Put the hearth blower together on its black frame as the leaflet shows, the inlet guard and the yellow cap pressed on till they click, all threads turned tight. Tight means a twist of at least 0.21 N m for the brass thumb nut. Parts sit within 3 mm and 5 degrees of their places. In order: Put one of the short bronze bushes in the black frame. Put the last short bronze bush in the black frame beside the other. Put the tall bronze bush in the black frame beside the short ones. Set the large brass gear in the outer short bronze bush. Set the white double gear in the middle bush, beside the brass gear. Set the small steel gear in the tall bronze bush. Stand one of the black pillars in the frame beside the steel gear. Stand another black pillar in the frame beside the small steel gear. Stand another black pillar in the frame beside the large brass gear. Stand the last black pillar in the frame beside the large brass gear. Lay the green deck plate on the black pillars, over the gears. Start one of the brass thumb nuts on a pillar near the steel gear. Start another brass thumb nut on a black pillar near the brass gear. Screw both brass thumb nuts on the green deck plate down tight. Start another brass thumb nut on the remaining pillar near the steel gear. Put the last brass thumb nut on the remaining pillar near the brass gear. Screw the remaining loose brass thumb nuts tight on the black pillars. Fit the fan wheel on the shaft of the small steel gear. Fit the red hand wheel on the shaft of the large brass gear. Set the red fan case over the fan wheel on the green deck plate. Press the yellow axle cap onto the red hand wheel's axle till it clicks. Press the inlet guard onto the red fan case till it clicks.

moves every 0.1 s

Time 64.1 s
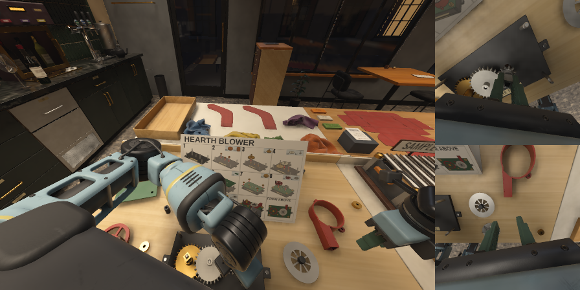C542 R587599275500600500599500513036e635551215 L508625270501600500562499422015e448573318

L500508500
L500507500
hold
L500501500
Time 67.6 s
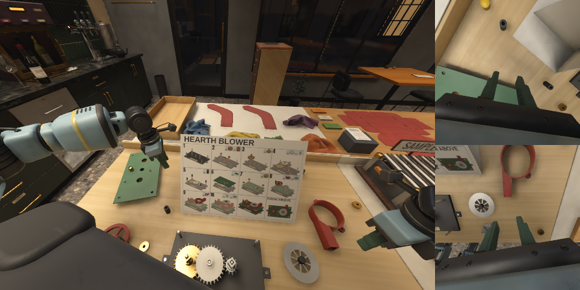C542 R587599275500600500599500513036e635551214 L446616354517598504530499405035e379554301

L510503551501506497500
L521509542501506497500
L533516529502506497500
L542521509502506498500e530509517
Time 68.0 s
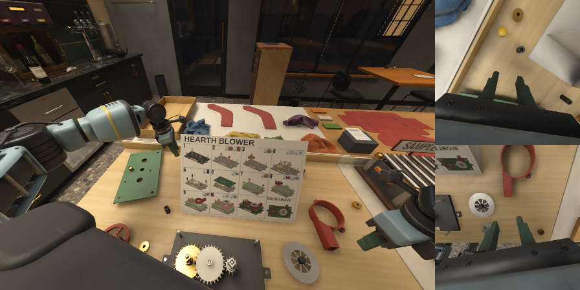C542 R587599275501600500599499513036e635551214 L455620372522598504521499402035e394558311

L543523493501505498500
L533521488501503499500
L520517491
L509509496501501499500
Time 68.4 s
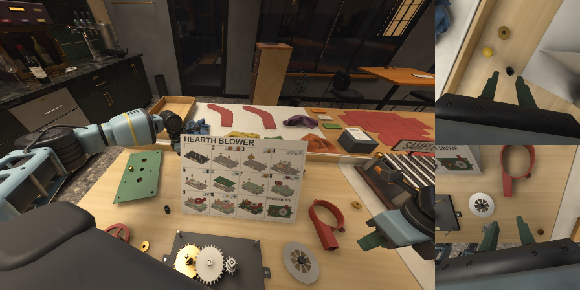C542 R587599275500600500599500513036e635551214 L467628369523597504517500401035e401562314

L503503499500501499500
hold
hold
L501501499500505500500
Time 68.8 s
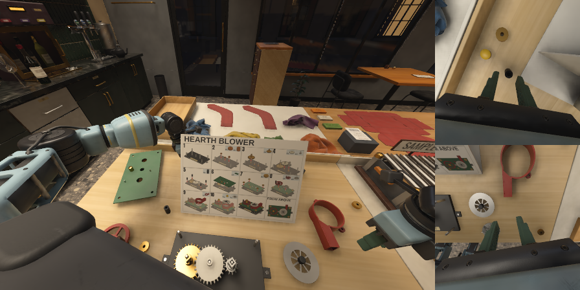C542 R587599275500600500599500513036e635551214 L469629368524597504516500401035e401562314

L502503499500510500500
L502505499500513500500
L502507499500515500500
L502512499500512500500
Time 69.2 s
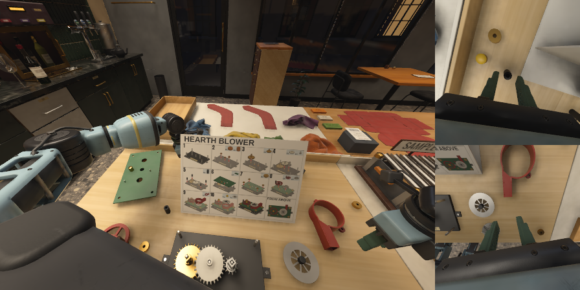C542 R587599275500600500599500513036e635551214 L470631368524597499498500400035e403564315

L502517499500508500500
L500517500500504500500
L500513500
L500507500
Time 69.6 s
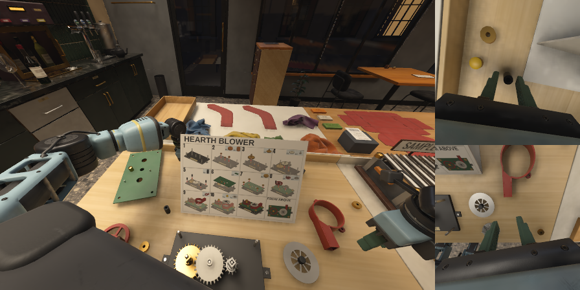C542 R587599275500600500599500513036e635551214 L470637368524597497490500400035e405567315

hold
hold
L500500500500500500465
hold
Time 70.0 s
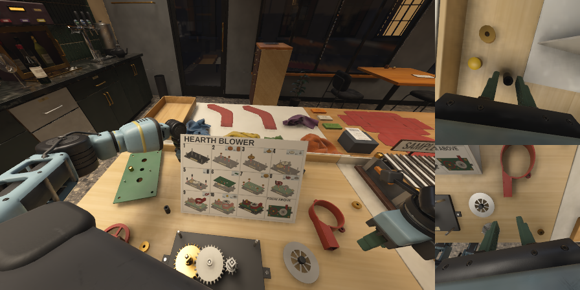C542 R587599275500600500599500513036e635551214 L470638368524597497490500400027e405567315

hold
hold
hold
hold
L498489499
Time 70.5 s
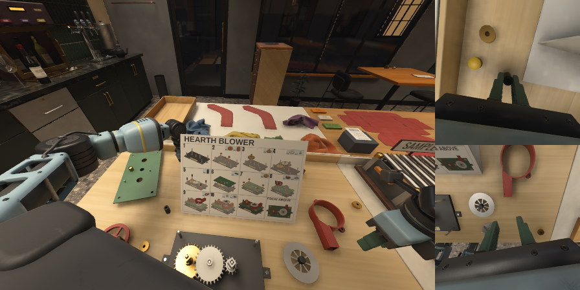C542 R587599275500600500599500513036e635551214 L470638368524597497490500400017e405567315

L493477497e489486499
L483465494
L473459490
L468455488
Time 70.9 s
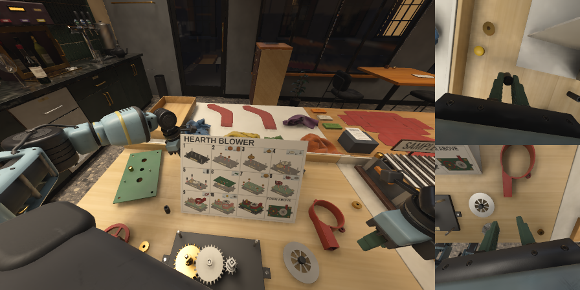C542 R587599275500600500599500513036e635551214 L462622365524597498490500400017e397560312

L468455488
L468455488
L469454487
L470454485500501500500e476481482
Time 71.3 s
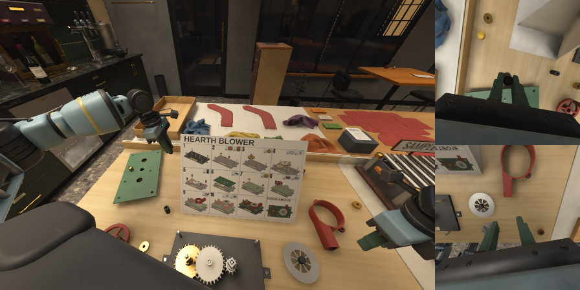C542 R587599275500600500599500513036e635551214 L448603359524597498490500400017e384553305

L474456480e477482481
L486463469
L501474459
L518488456
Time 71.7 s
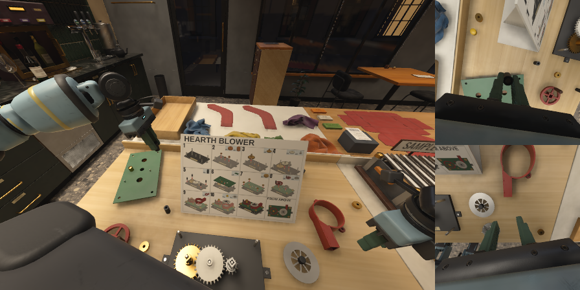C542 R587599275500600500599500513036e635551214 L445588345524597498490501401017e375547297

L530502456
L536510457
L537512459499500500500
L538514459e511501512
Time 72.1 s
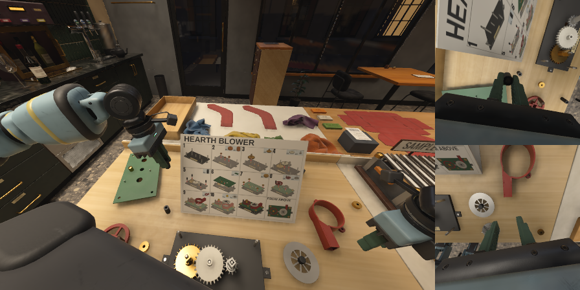C542 R587599274500600500599500513036e635551214 L460593327524597497490500401017e376548297

L537513459500500500500
L537513459
L537513459
L537513459
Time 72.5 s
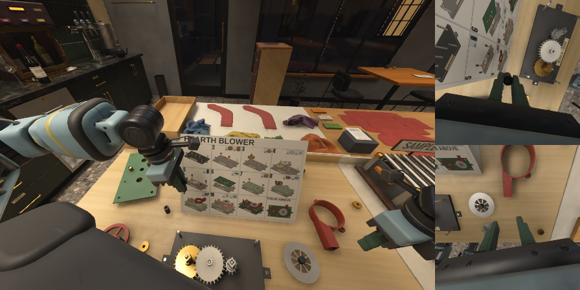C542 R587599274500600500599500513036e635551214 L475598309524597498490500401017e384550305

L537513459
L537513459
L538513458e550509525
L538513459500500500500e556509523
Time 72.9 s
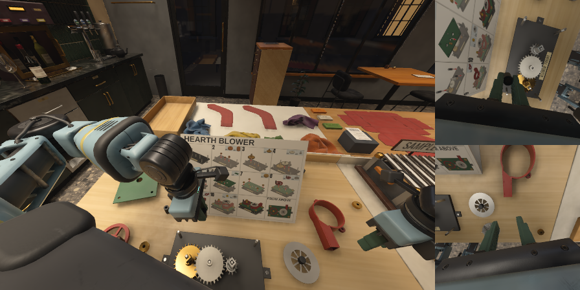C542 R587599274500600500599499513036e635551214 L491604291524597497490500401017e403554316

L537513459
L537513458
L537512459
L537513459
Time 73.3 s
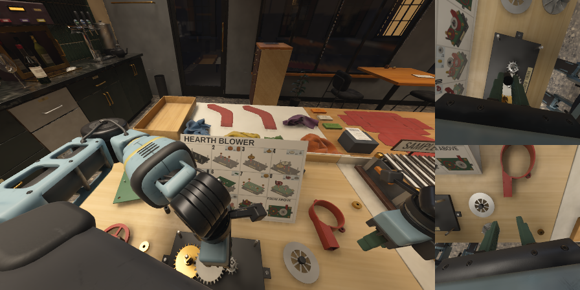C542 R587599274500600500599500513036e635551214 L507609273524597497490500401017e430560322

L537513459
L536512459
L534512461
L526511470
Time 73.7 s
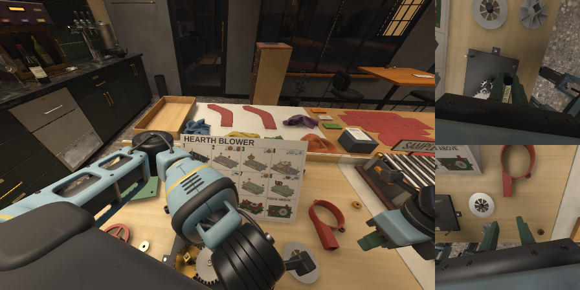C542 R587599274500600500599500513036e635551214 L522615256524597497489500401017e458567318

L517509481
L508505491
hold
hold
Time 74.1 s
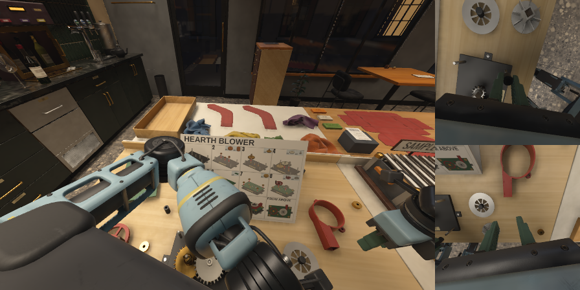C542 R587599275500600500599500513036e635551214 L525616253524597497490499401017e465569315

hold
L499504501500501499500
L499509501e495502501
L499512501e495504500
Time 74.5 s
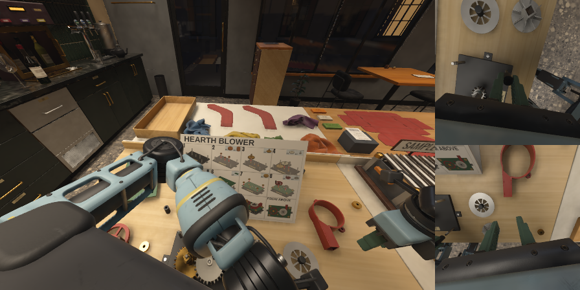C542 R587599275500600500599500513036e635551214 L525619253525597497489500401017e464570315

L500512500499500500500e496506499
L500511500e497506499
L500510500
L500515500
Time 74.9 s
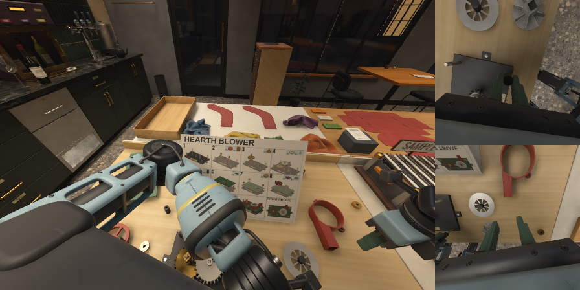C542 R587599275500600500599500513036e635551214 L525624253525597496489499401017e463572315

L500520500
L500522500
L500522501
L501517500
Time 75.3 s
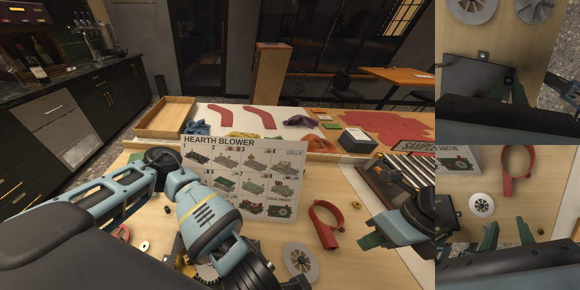C542 R587599275500600500599500513036e635551214 L525633253525597496488498401017e461578313

L501509500
L500504500
hold
hold
L500501500500500500519
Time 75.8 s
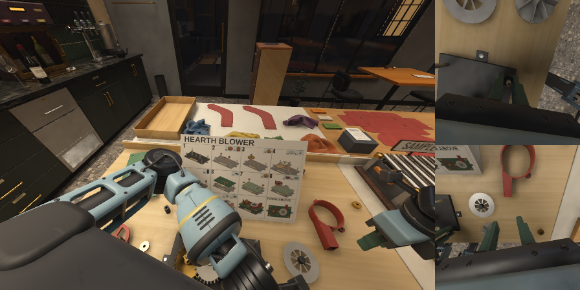C542 R587599275500600500599500513036e635551214 L525635253525597496489499401017e461579313

hold
hold
hold
hold
hold
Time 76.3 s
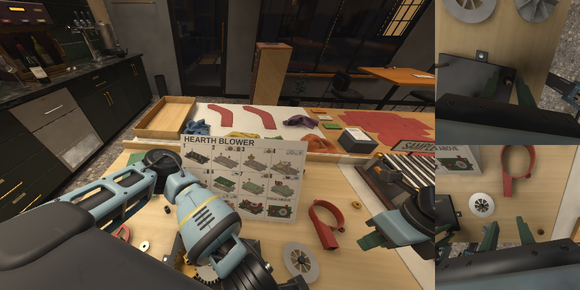C542 R587599275500600500599500513036e635551214 L525635253525597496489499401036e461579313

R501503509502500500500 L500489500
R503507520503500501500 L499477501
R504512533505500501500 L493466508500500501500e498477510
R505515544507500501500e494505519 L486462516501500502500
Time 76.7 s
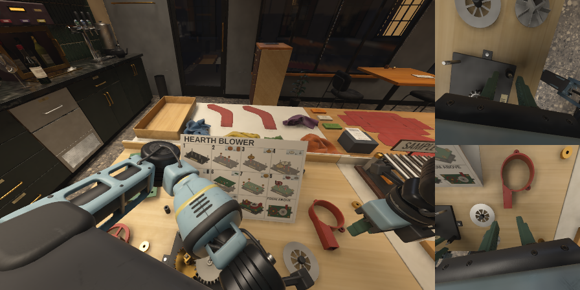C542 R588603285499600506599500513036e633553218 L523624255524597496489499401036e461574315

R506516549508499501500 L476469527501500503500
R507516550509499501500 L468480536500500504500
R506518550509499501500 L465487541500500504500
R506516551510499501500 L464487542501500504500
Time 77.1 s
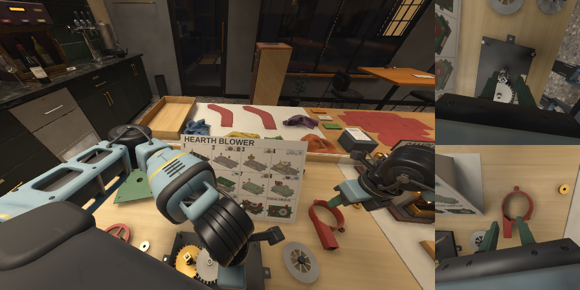C542 R591610306497598518599500514036e630557227 L510615270519598497489499401036e444564321

R507516551510500501500 L464487541501500505500
R507517551510500501500 L464487541500500505500
R507517550509499501500e485509524 L465488540500500505500
R506516550509499501500e484508524 L465488541501500505500
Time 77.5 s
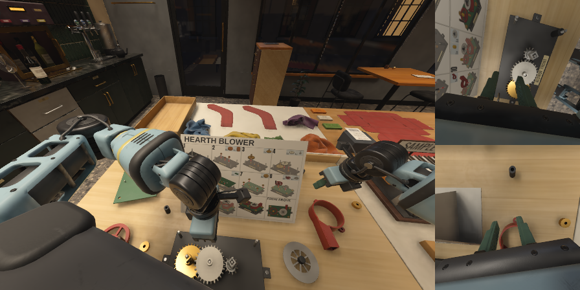C542 R594618328495595530599500515036e624561237 L495610288513599498489499401036e420556321

R507515551509500501500 L464487541501500505500
R507516551510500501500 L464487541501500505500e457483487
R506516550510499501500 L464487541501500505500
R506515546509499501500 L465487540500500505500
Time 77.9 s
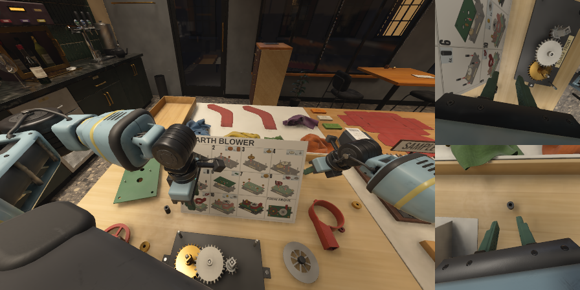C542 R597625349493591542599500516036e614566249 L479604306506600499489500401036e402550316

R504514534506500501500 L465488540500500504500
R503511521504501500500 L467489538501500504500
R501506509503500500500 L474490529501500504500
R501502503 L483493520
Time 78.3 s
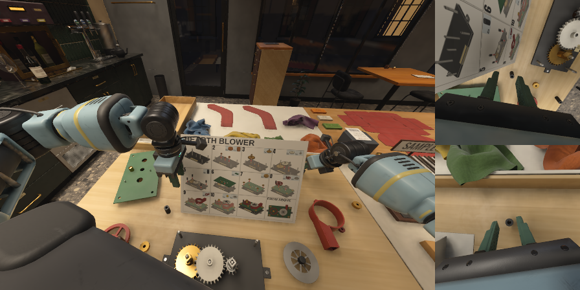C542 R598628357492588546599500516036e607569255 L467600320501600499488499401036e391548310

L491497510
hold
L500500500
hold
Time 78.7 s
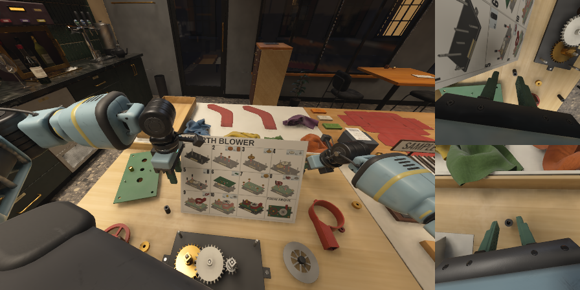C542 R598628357492588547599500516036e607569255 L466600322500600500489500401036e390547309

hold
hold
R500510500
R500519500
R500522500
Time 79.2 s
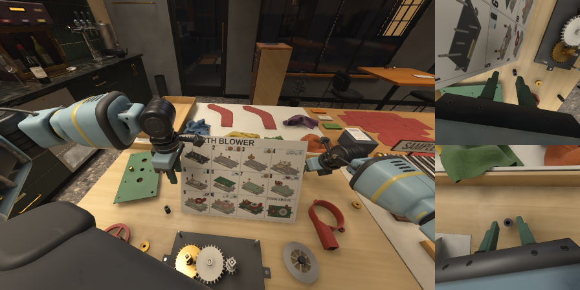C542 R598633357492588546599500516036e606571255 L466600322500600500489500401036e390547309

R500517501
R499511500
hold
hold
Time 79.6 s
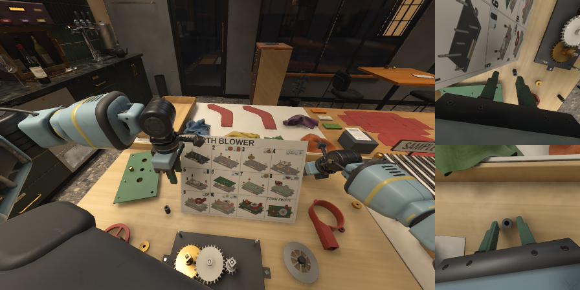C542 R598637357492588547599500516036e604573256 L466600322500600500489500401036e390547309

R500500500500500500464
hold
hold
hold
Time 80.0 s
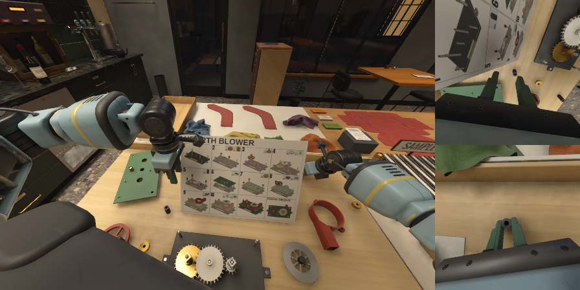C542 R598638357492588547599500516017e604573256 L466600322500600500489500401036e390547309

hold
hold
R500489500 L500494500
R500476500 L500488500
R501461500 L500480500e500489500
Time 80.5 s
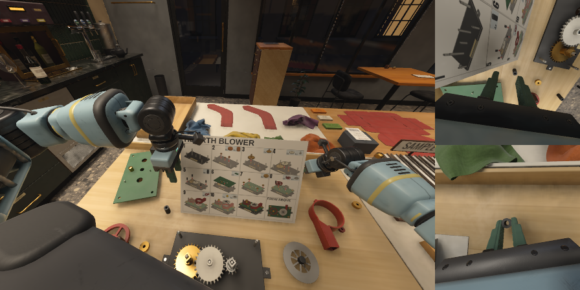C542 R598632357493588547599500516017e606571255 L466597322500600500489500401036e390546309

R500452500 L500477499
R500444500 L500479499
R499444500 L500486500
R500444500 L500493501
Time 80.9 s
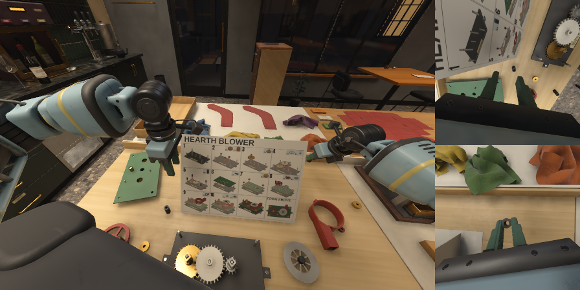C542 R598610357493588547599500516017e610561254 L466589322500600500489500401036e390543309

R500445500 L500498500
R500444500
R499445500
R499446500
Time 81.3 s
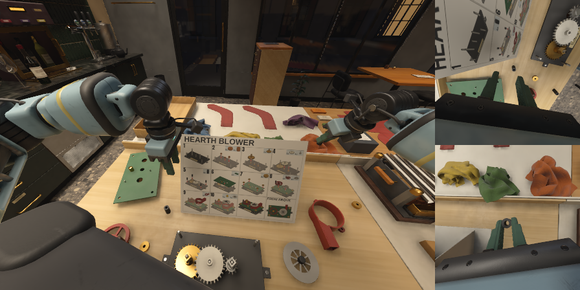C542 R598586357492588547599500516017e611550255 L466588322500600500489500401036e390542310

R499448500
R500459500
R500472500
R500487500
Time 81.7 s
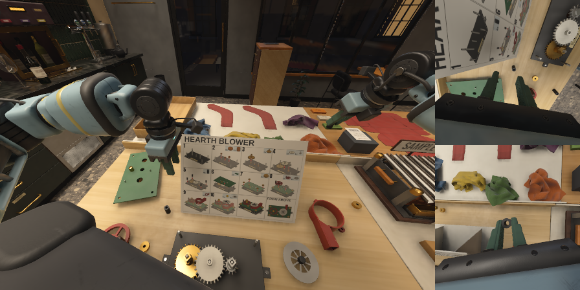C542 R598569357492588546599500516017e609541257 L466588322500600500489500401036e390542310

R500495501
hold
hold
hold
B498502500
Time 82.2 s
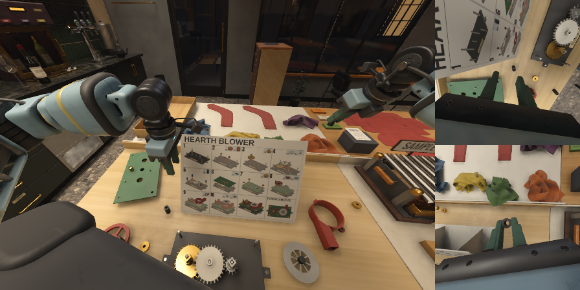C542 R598567357492588547599500516017e608540257 L466588322500600500489500401036e390542310

B495507500
B491513500
R498499499 B488518501
B485523501
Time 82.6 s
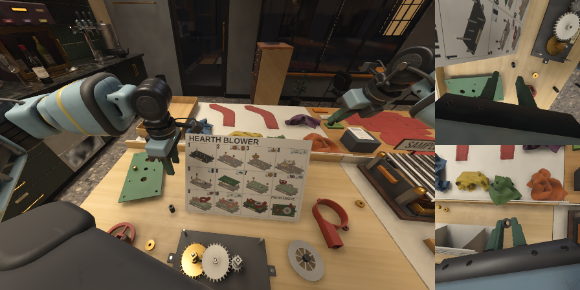C542 R598567357492588547599500516017e608540257 L465588322500600500489500401036e390542309

B482527501
B479530500
B477533500
B476535501
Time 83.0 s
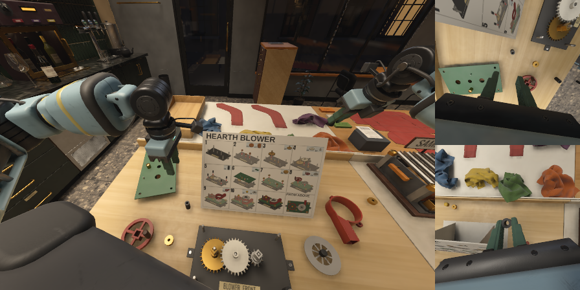C542 R598568357492588547599500516017e608540257 L466588322500600500489500401036e390542310

B475537501
B475537501
B475537501
B476535501
